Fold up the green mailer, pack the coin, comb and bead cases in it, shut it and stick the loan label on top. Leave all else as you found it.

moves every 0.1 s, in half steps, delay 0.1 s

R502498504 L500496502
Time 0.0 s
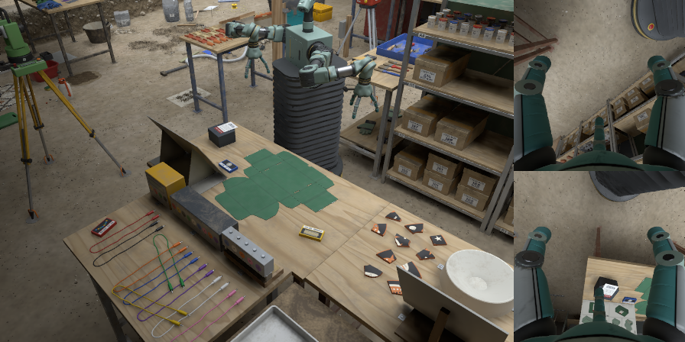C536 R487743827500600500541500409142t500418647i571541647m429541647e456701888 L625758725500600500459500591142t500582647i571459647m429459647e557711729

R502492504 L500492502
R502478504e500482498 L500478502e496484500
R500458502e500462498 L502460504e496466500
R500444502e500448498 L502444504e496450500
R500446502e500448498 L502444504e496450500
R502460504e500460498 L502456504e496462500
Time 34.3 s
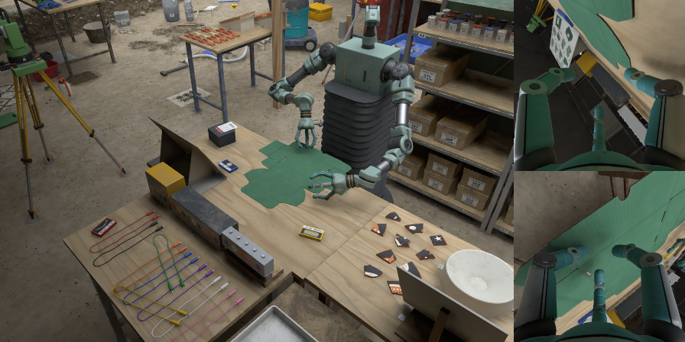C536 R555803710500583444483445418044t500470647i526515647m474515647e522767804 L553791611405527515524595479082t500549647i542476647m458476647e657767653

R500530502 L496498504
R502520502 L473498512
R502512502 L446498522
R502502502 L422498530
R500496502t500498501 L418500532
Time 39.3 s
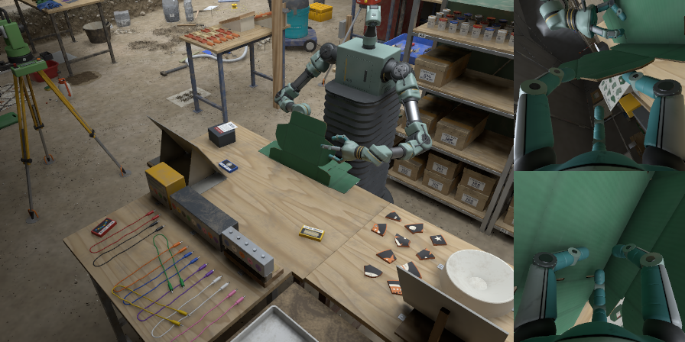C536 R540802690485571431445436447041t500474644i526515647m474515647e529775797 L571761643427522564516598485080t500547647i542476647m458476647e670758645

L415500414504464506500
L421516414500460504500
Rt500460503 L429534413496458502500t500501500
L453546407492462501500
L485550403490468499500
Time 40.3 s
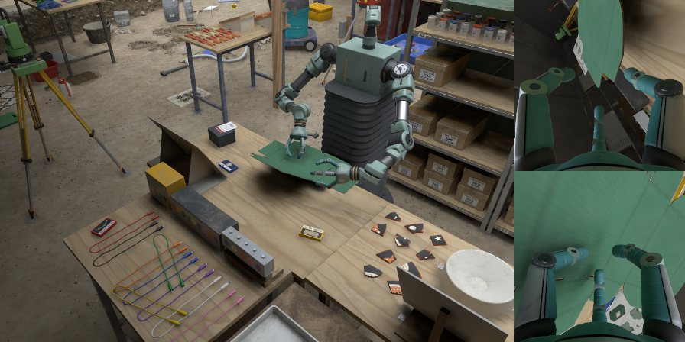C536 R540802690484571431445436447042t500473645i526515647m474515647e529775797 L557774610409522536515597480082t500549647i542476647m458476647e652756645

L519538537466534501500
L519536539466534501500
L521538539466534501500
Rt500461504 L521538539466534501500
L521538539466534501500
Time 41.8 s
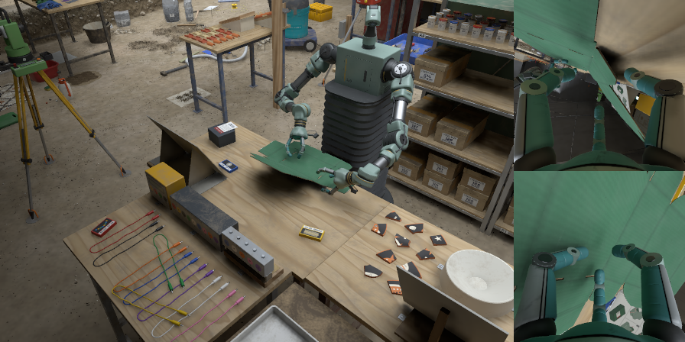C536 R540802690484570431445436447042t500473645i526515647m474515647e529775797 L568795629439550561484568429082t500549647i542476647m458476647e648757647

L498500506498500500500
L498506530492504503500e525518506
L502508556484506505500e551536510
L511490571490504501500e571540513
L518464573498498496500e575528508
L512448575507492491500
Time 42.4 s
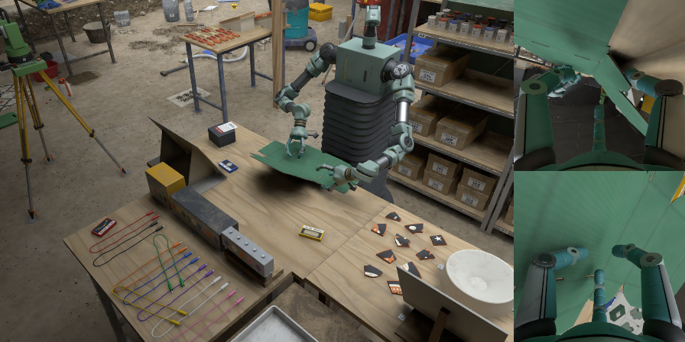C536 R540802690484570431445436447042t500473645i526515647m474515647e529775797 L570795638439553559482564425082t500550647i542476647m458476647e659763649

L498448578511490489500
L476460580513490489500
L458470575513490489500t500498500
Rt500463504 L447482566513492491500
L446488556509494491500
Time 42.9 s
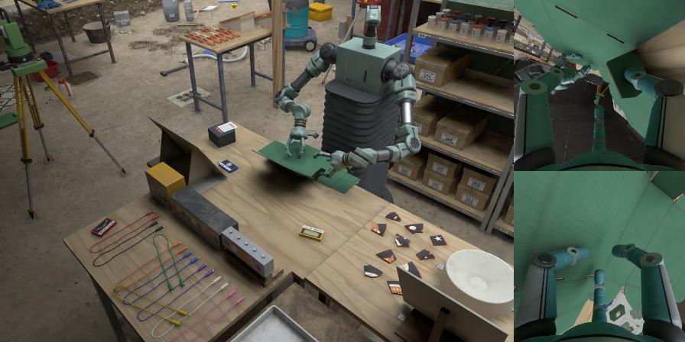C536 R540802690484570431445436447042t500473645i526515647m474515647e529775797 L565787653439553559493570429082t500550647i542476647m458476647e663765650

L463494535
L483496515502498498500
L521500480
L548500450500498502500t500498500
R501524510 L567498429504490498500
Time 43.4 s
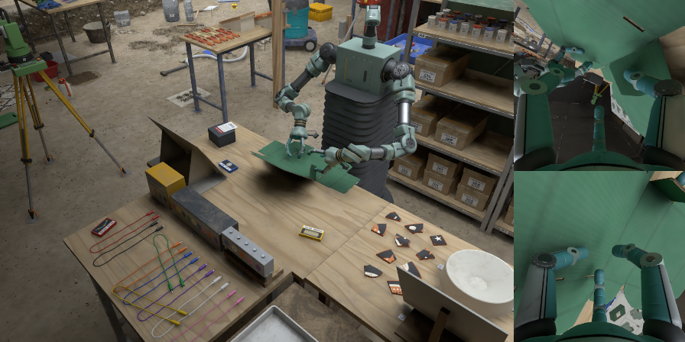C536 R540802690485570431445436447042t500473645i526515647m474515647e529775797 L564786654439553559496572431081t500548647i542476647m458476647e662765650

R501516508 L568494425512482493500
R500502506 L567486433519474491500t500501500
R500490502504498502500 L564480445523470488500
R504488498504484506500t500466503 L556482472521474488500
R508494493505468510500t500471502 L546486495517480491500
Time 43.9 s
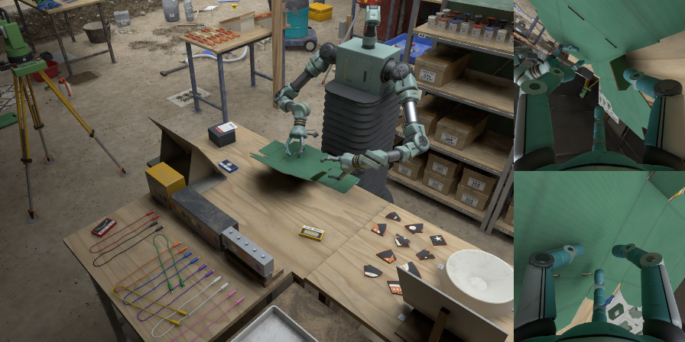C536 R539800690485571431447436445050t500462648i526515647m474515647e528774796 L577784640433550554512580441081t500548647i542476647m458476647e676761647

R509500491505456512500t500478502 L539494513515486491500
R507502489505450512500t500484501 L535498517514488493500
R507502489505450514500t500488501 L533498518514488493500
R505502488503450514500t500492501 L533498518514488493500
R503500486503450514500t500497501 L531498516514490493500
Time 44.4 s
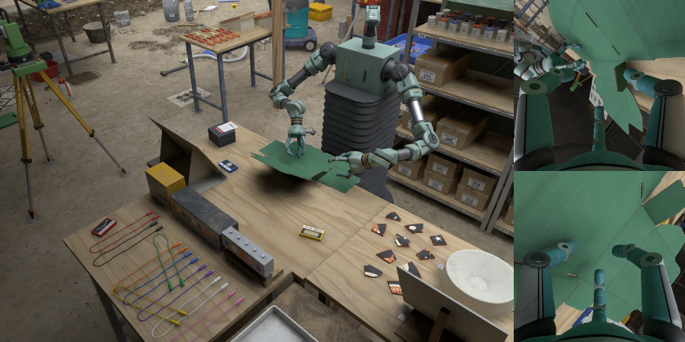C536 R541798687501573431473434430054t500454649i526515647m474515647e520765794 L585783643430549553522584451081t500549647i542476647m458476647e686761648

R501500484501450514500t500501500 L533498518513490491500
R501496482501450514500t500504500 L533498516513490491500
R503494484501450514500t500507499 L533498518511488491500
R503490486501450514500t500508499 L533498518512488493500
R505488486501450514500t500510498 L534498520512488493500
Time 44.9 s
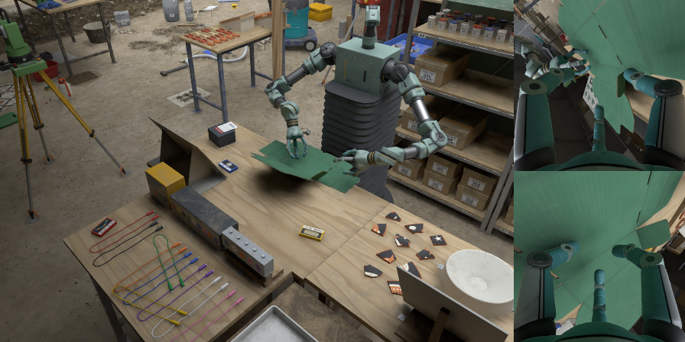C536 R542798683518575436506434425050t500461649i526515647m474515647e515757789 L592784646429548551531587461081t500549647i542476647m458476647e695759650

R505488486501452514500t500509498 L536498519514490493500
R505488484503452514500 L536498519514490493500
R505490486503456512500 L536500527514488493500
R505492486503462510500 L537506539512486493500
R505500492500474506500 L543512565509482491500
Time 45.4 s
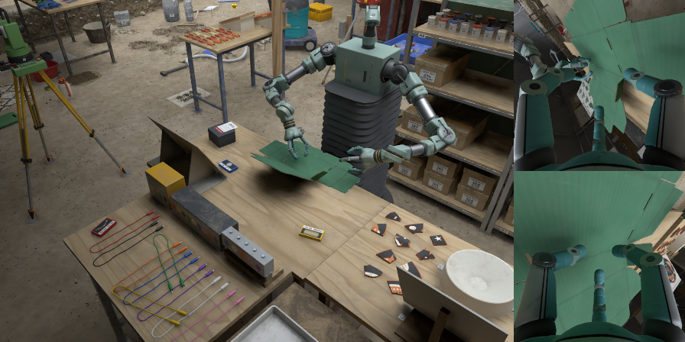C536 R543796680530578445536438431044t500470647i526515647m474515647e513751782 L599784650427547550538588472081t500549647i542476647m458476647e705757653

R508506493 L547520591507478491500
R508510495 L551524610505476490500
R508512497 L547526615503476492500
R504518502 L528524600503480492500
R498524506 L506522584504484494500
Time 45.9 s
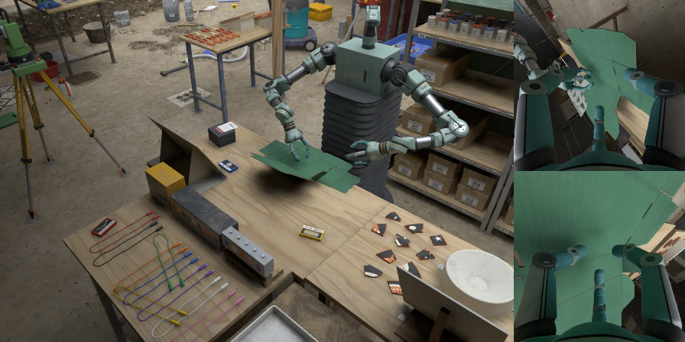C536 R545798679532579447541438433044t500470647i526515647m474515647e514752779 L608789670423550539548586483081t500549647i542476647m458476647e722752661

R495528508 L489520569502488496500e500532522
R495530510 L483520565502490496500e490544525
R495528512 L481520566502490496500e486552531
R495530512 L483518561502490496500e484552531
Rt500494502 L489512543e488538525
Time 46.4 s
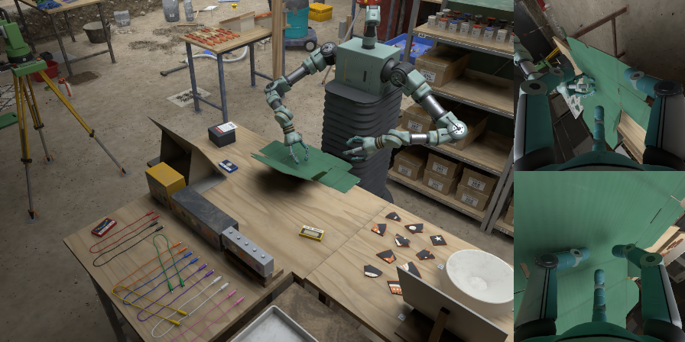C536 R543803680532578447541438433039t500478644i526515647m474515647e515754781 L605794684422552534552585489081t500549647i542476647m458476647e721760666

R498520506t500489504 L494506523
Rt500485506
Rt500482506
Rt500479507
Rt500477507
Rt500475507
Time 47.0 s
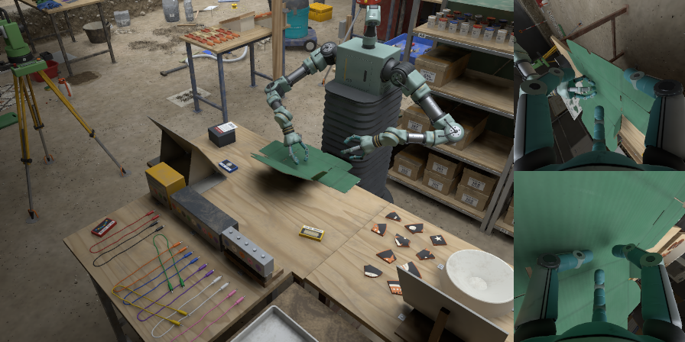C536 R543804681532578447541438433037t500481642i526515647m474515647e515755781 L604795687421553533552585489081t500549647i542476647m458476647e721762668

Rt500473507
Rt500471507 L498498500
Rt500470507
Rt500469507
Rt500467506
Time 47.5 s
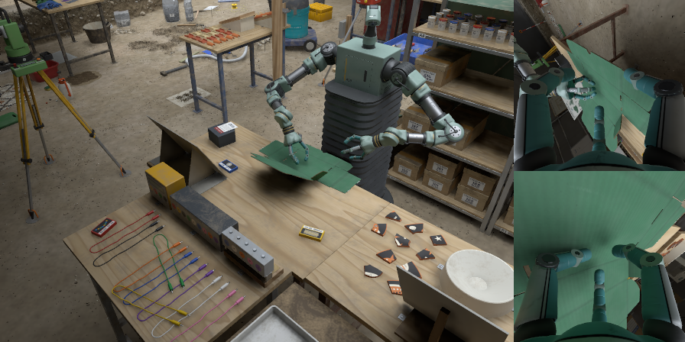C536 R543803680532578447541438433039t500478644i526515647m474515647e515754781 L604795686421553533552585489081t500549647i542476647m458476647e721762668

Rt500466506
Rt500466505
Rt500465505
Rt500465505 L487508511500498500500
Rt500465505 L464522529500496502500
L443536546502496504500
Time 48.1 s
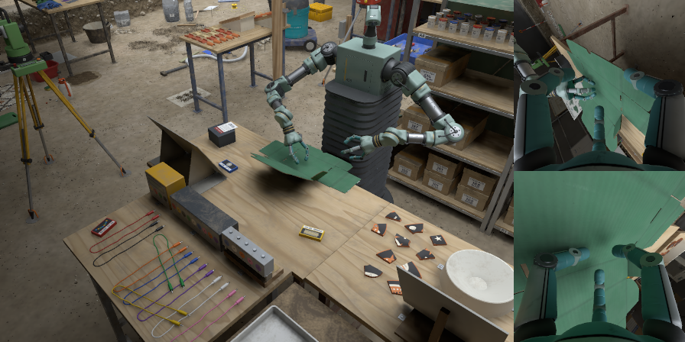C536 R544803680532578446541437433041t500475644i526515647m474515647e515754781 L604796687421552532552585490081t500549647i542476647m458476647e719765670

Rt500465505 L432544557502494504500
L433536537502496504500
Rt500464505 L436520503500496502500
R499526510502500502500 L448482474498500502500e446516480
Rt500464504 L461436467496504500500e454492455
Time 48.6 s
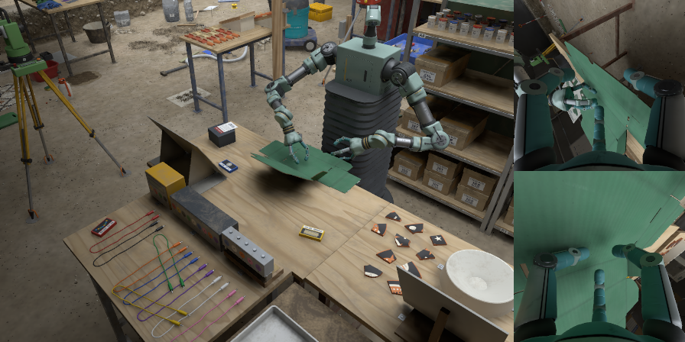C536 R544803680533578446541437434041t500474645i526515647m474515647e515754781 L591803693419550530550586492081t500549647i542476647m458476647e707779676

R497526510t500464504 L466406469492510501500e449476432
Rt500463504 L455398461486516497500e427462409
L438418451481520489500e400456399
L425450441478524480500t500496500
L421482442478524474500
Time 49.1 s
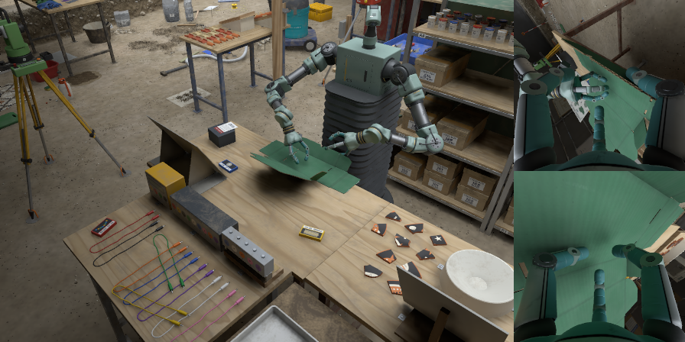C536 R543803679532578446541437434042t500473645i526515647m474515647e515754781 L582787685423555534551584482084t500552647i542476647m458476647e691772659

L428506449478522470500t500494500
L445516462482516473500
L466512477487510483500
L496498496496502500500t500496499
R503528512 L525484516505494516500
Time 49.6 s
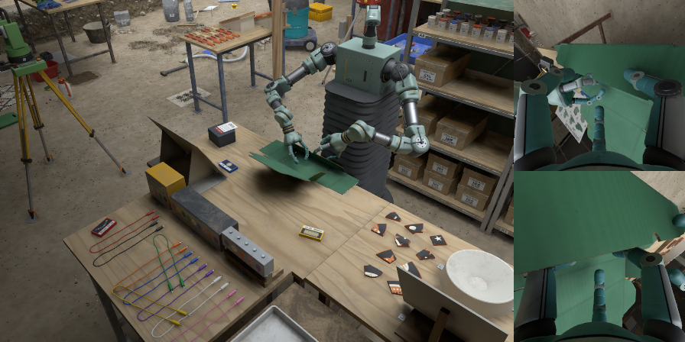C536 R543802679532578446541437434042t500473645i526515647m474515647e515754781 L570789677439571535562570466081t500548647i542476647m458476647e674765650

L549478532512486527500
L564482545516482531500e613540558
L568500555518480529500t500501500
L571520561520480523500
L574532547515482515500t500502501
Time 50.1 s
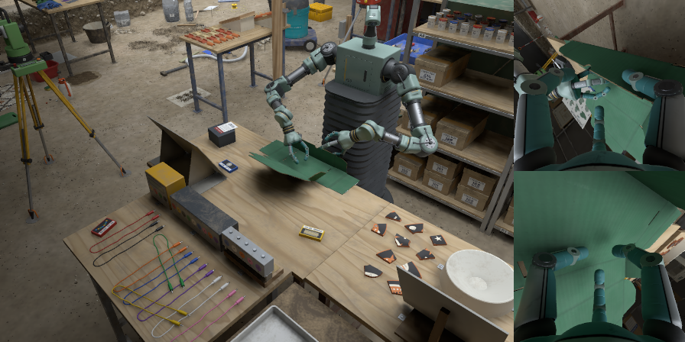C536 R543802679532578446541437434042t500473645i526515647m474515647e515754781 L580786684424556534552583479080t500546646i542476647m458476647e695773661

Rt500465504 L579532512509490511500t500502501
L585524478501496510500
L587520451495502508500t500501500e606426498
L582510438495504508500e589414485
L573498426496508506500e568412475
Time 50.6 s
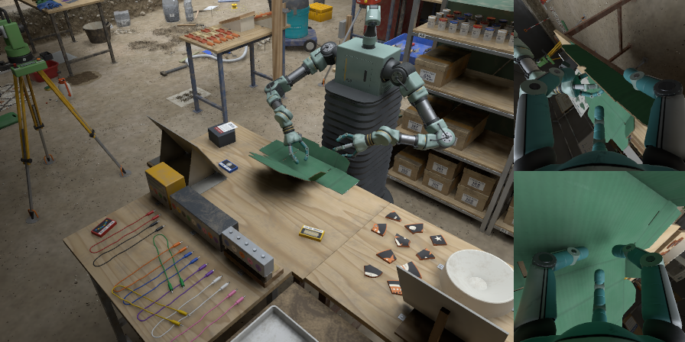C536 R543802679532578446541437434042t500473645i526515647m474515647e515754781 L597792683418548531546588485081t500549647i542476647m458476647e717764667

L562484417498510506500
L553474410500512506500
L540474425500510506500
L525480454
hold
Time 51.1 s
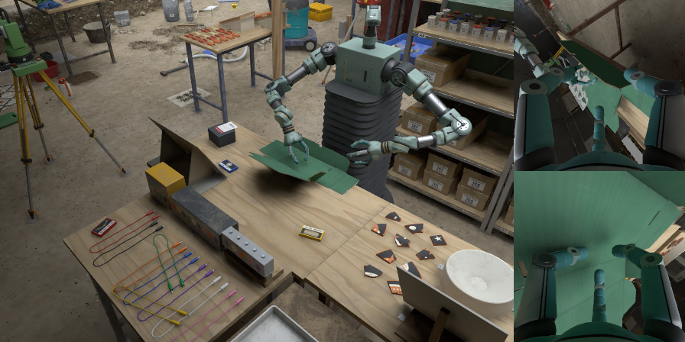C536 R543802679532578446541438434042t500473645i526515647m474515647e515754781 L610789667418545536541590482082t500549647i542476647m458476647e725750662

hold
L498498502
Rt500466504
L496498498502500500500t500504500i504498500m496498500
L486496479514496493500t500507500i507496500m494496500
L473494456525490486500
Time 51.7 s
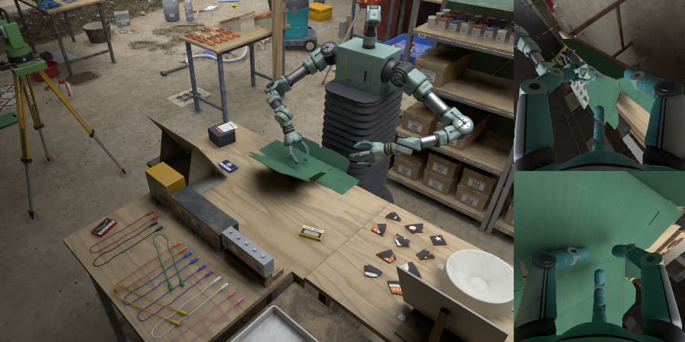C536 R543802679532578446541437434042t500473645i526515647m474515647e515754781 L610788665418544537540590482085t500551647i544475647m456475647e725750662

L461490437535486479500
L457490431538484475500
L459490431538484475500
L459492431538484475500m499500500
L451498438536484475500
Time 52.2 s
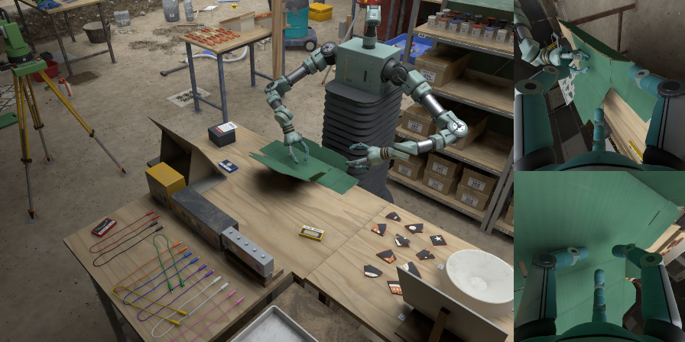C536 R543803679532578446541438434042t500473645i526515647m474515647e515754781 L603787652421546541554584508096t500556647i549472647m452472647e713751653

L443504442534482471500
L436510449532480470500
L434510451532480470500
L434512451532480470500
L434512451532480470500
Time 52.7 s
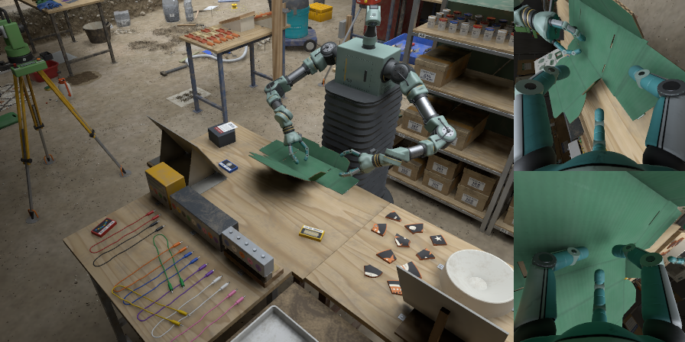C536 R543803679532578446541438434042t500473645i526515647m474515647e515754781 L591789640426551543566566536096t500556647i549472647m452472647e696753646

L434512453530480470500
L431514461528482472500
L419522494521486480500
L406530533
L399536566
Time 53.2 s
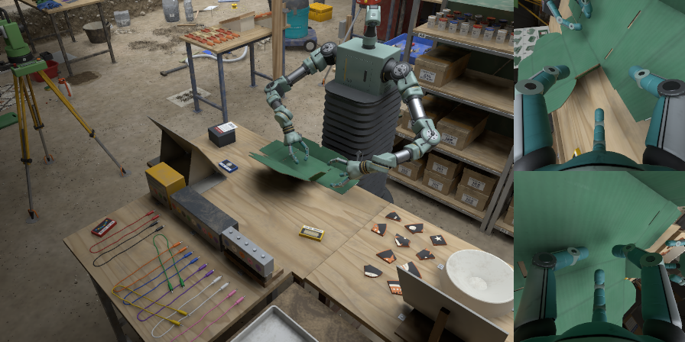C536 R543803679532578446541438434042t500473645i526515647m474515647e515754781 L577793633430556545571544555096t500556647i549472647m452472647e676754642

L398534580
L406526583
L420516580498500500500
L453504566494500504500
L486498551491500509500
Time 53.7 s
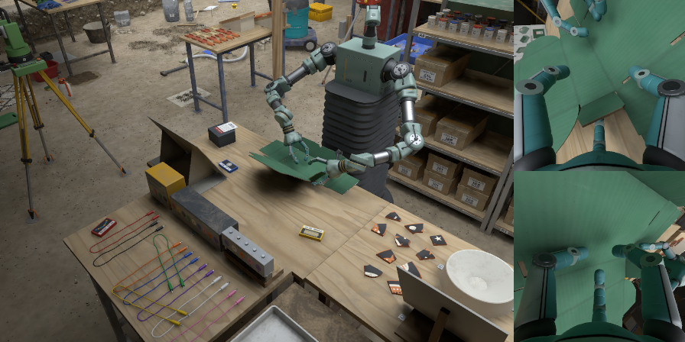C536 R543803679532578446541437434042t500473645i526515647m474515647e515754781 L557799648430556545571543556096t500556647i549472647m452472647e664760646

L511494539489500511500
L519494535489500511500
Rt500466505 L518502525491500509500m503502500
L511512513m504503500
L508520503m505503500
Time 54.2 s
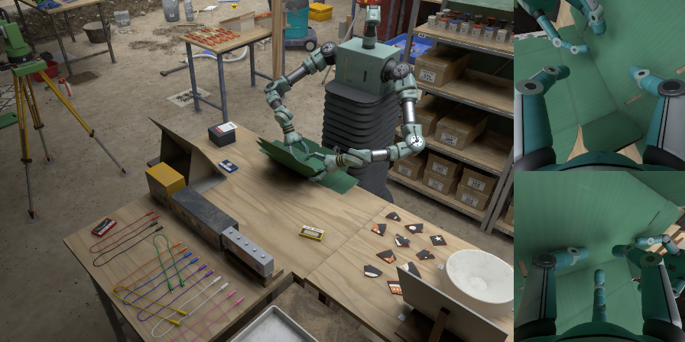C536 R543803679531578446541438434042t500473645i526515647m474515647e515754781 L558799655426554541567552553099t500556647i549472647m449469646e670763648

L506522500498500502500m505504500
L508528497i499501500m503503500
L508534495t500497500i493504500m507507501
L508534493t500494500i487507499m512510500
Li489506499
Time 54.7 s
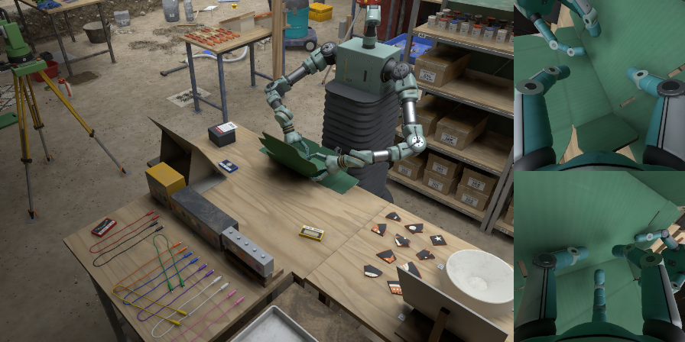C536 R543802679531578446541437434042t500473645i526515647m474515647e515754781 L559800656426553541567552553090t500549646i545474647m451469646e671764649

L504524496t500497500i491505499m512510499
Lt500502501i497501500m507508500
Rt500467504 Lt500505502i501499501m505506500
L502516500494500500500t500508502i503498500m502505500
Li504498500m502505500
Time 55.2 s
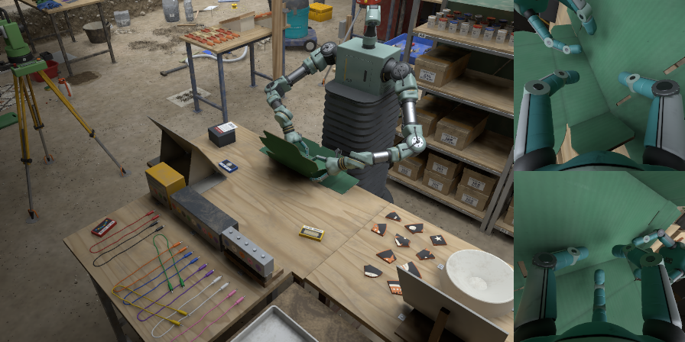C536 R543802679532578446541437434042t500473645i526515647m474515647e515754781 L560802655426553541567552553073t500539645i537478646m457471647e671764649

Lt500509502m501505500
R503516508t500458502i507504500m493504500 Li503499500m501504500
R502496504t500447498i514508500m486508500 Lt500510502
R495466510504502500500t500438494i520512500m479512500 L502514500492500503500m501504500
R478438528504504500500t500442493i517510500m483510500 L504512504487500509500i502499500
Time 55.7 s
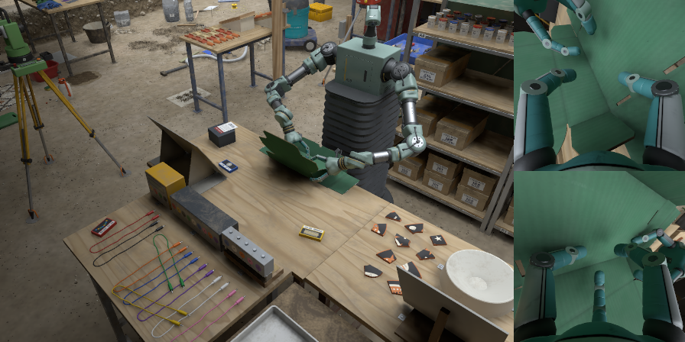C536 R544800679532578446541437434062t500462646i534520647m466520647e514753780 L560802655426553541567553553077t500539645i541477646m456471647e671764649

R456428553506502502500t500453492 L506510504483500513500
R440438577510492505500 L506510506483500513500
R431448592513482509500t500506502 L506510504485498509500
R425462600517474515500t500528507 L504510504487498509500
R424470604521470516500t500531507 L504510502488498507500
